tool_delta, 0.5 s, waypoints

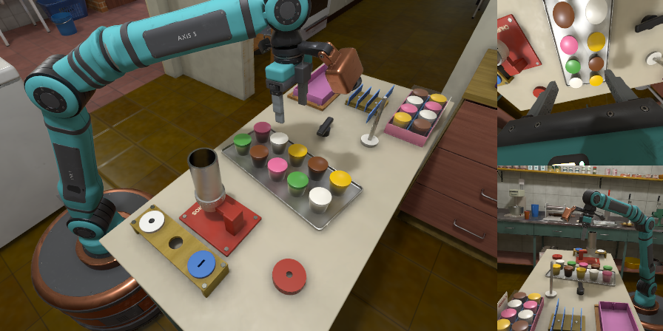R 88 402 565, 10 99 -10, 66 0 75, 82. Base. Camera 642, -3 73 69, 100 4 0

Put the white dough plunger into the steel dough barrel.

R472625543478466432500 B500500500
